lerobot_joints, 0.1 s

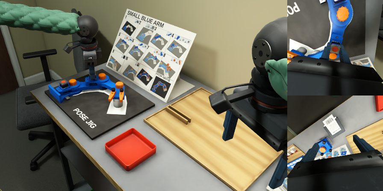R joints 111 71 -86 131 -69 103 -99, 525 -330 300, 0 0 -100, 32 95 0, 110. L joints 109 70 -114 117 93 -82 13, 663 414 86, 1 0 -100, 53 84 1, 27. Torso joints 610. Base. Camera 160 -435 663, 56 59 -58, 73 -68 1
{"right_j1.pos": 111.2, "right_j2.pos": 71.4, "right_j3.pos": -86.4, "right_j4.pos": 131.4, "right_j5.pos": -69.3, "right_j6.pos": 102.9, "right_j7.pos": -99.1, "right_grip.pos": 100, "left_j1.pos": 109.0, "left_j2.pos": 70.0, "left_j3.pos": -113.6, "left_j4.pos": 116.9, "left_j5.pos": 92.6, "left_j6.pos": -81.7, "left_j7.pos": 13.1, "left_grip.pos": 25, "t1.pos": 609.6, "forward.pos": 0.0, "left.pos": 0.0, "turn_left.pos": 0.0}

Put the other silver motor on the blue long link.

{"right_j1.pos": 111.2, "right_j2.pos": 71.4, "right_j3.pos": -86.4, "right_j4.pos": 131.4, "right_j5.pos": -69.3, "right_j6.pos": 102.9, "right_j7.pos": -99.1, "right_grip.pos": 100, "left_j1.pos": 108.8, "left_j2.pos": 70.1, "left_j3.pos": -113.6, "left_j4.pos": 117.0, "left_j5.pos": 92.4, "left_j6.pos": -81.5, "left_j7.pos": 13.1, "left_grip.pos": 0, "t1.pos": 609.6, "forward.pos": 0.0, "left.pos": 0.0, "turn_left.pos": 0.0}
